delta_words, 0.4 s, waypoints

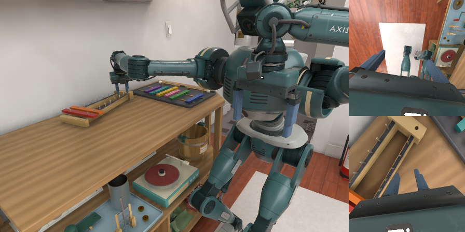R -304 377 1219, -11 94 33, 92 -3 40, 39. L 183 226 460, 0 100 0, -65 0 76, 110. Base. Camera 476, -2 41 91, 100 4 0

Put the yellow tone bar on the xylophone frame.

R right 96 down 4 away 85 tipaway 2 cw 25 B500500500
